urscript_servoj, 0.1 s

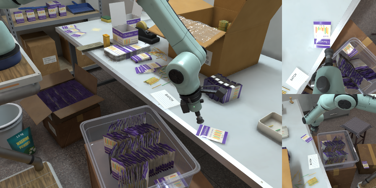R joints 27 71 -24 72 49 23 152, 750 -567 818, 26 -27 -93, -72 -69 0, 40. Camera 234 -959 1328, 48 68 -55, 82 -58 0
servoj([0.4791, 1.2431, -0.4177, 1.2592, 0.8560, 0.3964, 2.6488])
rq_move(0)

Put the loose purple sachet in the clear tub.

servoj([0.4668, 1.3498, -0.4755, 1.0658, 0.7972, 0.5233, 2.7772])
